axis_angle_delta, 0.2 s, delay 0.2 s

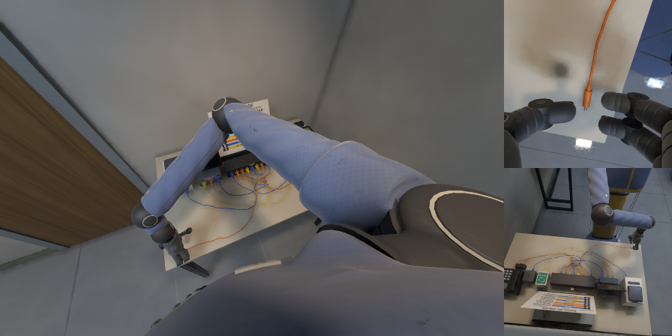R 430 214 56, 1 6 -100, -99 -16 -2, 26, tips 0 -25 159, 15 24 160, -15 23 160. Base. Camera 127 -30 938, 56 -23 -79, -38 -92 0

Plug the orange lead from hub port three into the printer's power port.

position: 0.4 -0.6 -3.5; rotation: 0.17 0.49 -0.86 0.1; gripper: 2.6; thumb: 0.0 0.0 0.0; index: 0.0 0.0 0.0; middle: 0.0 0.0 0.0
base: 0.0 0.0 0.0
